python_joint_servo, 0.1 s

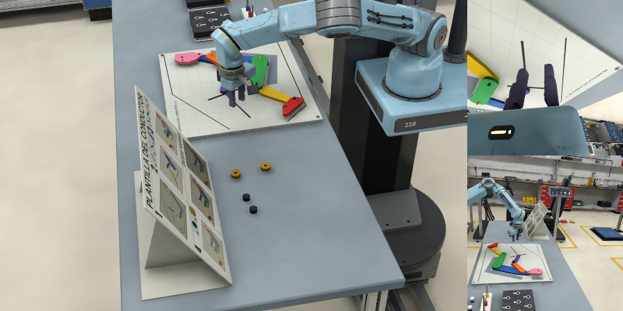R joints 52 60 -63 103 43 71 -19, 55 -514 76, 0 0 -100, 63 -77 0, 28. Torso joints 513. Base. Camera 1469 -710 1061, -76 10 -64, 17 98 -5
arm.servo_j([0.903, 1.044, -1.102, 1.806, 0.753, 1.240, -0.340])
arm.gripper.move(0.028)
torso.move(0.513)
base.move(0.000, 0.000, 0.000)

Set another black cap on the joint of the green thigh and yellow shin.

arm.servo_j([0.783, 1.090, -1.150, 1.774, 0.779, 1.307, -0.115])
